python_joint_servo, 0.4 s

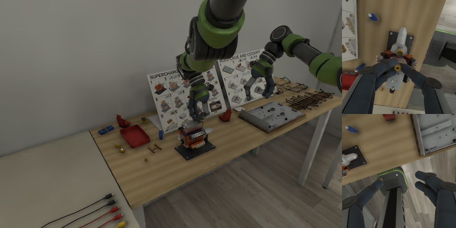R joints 18 -3 105 41 -102 94, 444 -267 1011, 0 0 -100, -24 -97 0, 65, tips 0 -42 145, 12 40 146, -12 40 146. L joints -25 38 33 20 -106 30, 535 -29 939, 0 0 -100, -99 -11 0, 6, tips 0 12 146, 12 -10 147, -12 -11 147. Torso joints 837. Base. Camera -102 480 1421, 75 -44 -50, -52 -85 -3
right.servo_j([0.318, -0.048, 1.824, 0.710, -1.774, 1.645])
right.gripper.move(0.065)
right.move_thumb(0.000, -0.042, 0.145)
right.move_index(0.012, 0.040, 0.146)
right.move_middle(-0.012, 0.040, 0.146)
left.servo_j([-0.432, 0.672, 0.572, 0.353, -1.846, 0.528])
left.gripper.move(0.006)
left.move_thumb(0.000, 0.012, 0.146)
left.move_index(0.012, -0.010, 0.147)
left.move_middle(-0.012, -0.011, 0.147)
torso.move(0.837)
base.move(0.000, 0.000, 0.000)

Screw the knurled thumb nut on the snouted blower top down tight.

right.servo_j([0.318, -0.046, 1.821, 0.710, -1.774, 1.646])
right.move_index(0.012, 0.041, 0.146)
left.servo_j([-0.531, 0.713, 0.496, -0.166, -1.870, -0.245])
left.gripper.move(0.000)
left.move_thumb(0.000, 0.002, 0.141)
left.move_index(0.012, -0.001, 0.144)
left.move_middle(-0.012, -0.003, 0.143)
